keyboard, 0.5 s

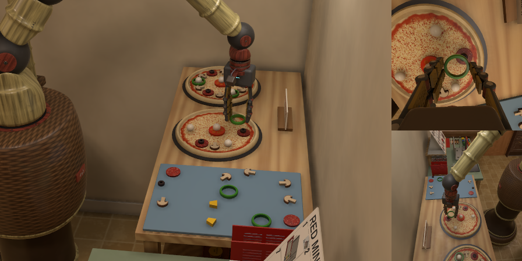R 135 955 1515, 1 100 0, 94 -1 -35, 51. Base. Camera 1042, 0 56 83, 100 0 0

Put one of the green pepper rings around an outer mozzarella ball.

> a13 f20 w74 e2 x1
